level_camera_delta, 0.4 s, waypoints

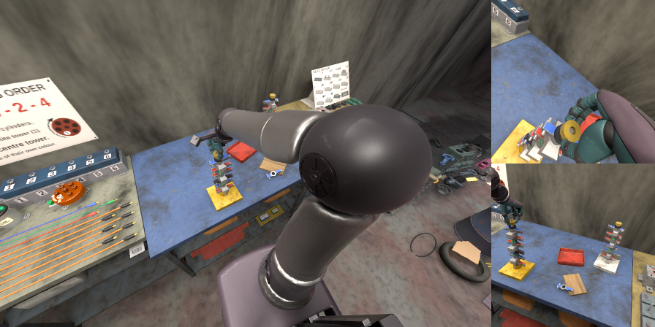R -108 483 479, 1 100 0, -53 1 85, 25, tips 15 27 124, 25 67 126, 6 68 125, -9 40 59, -21 40 54. Base. Head -19 48. Camera 1638, 0 75 66, 100 0 0

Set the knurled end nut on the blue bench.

R499497501500438501485t501519494i498488497m499492497r500501497l500501498 B500500500 E500500
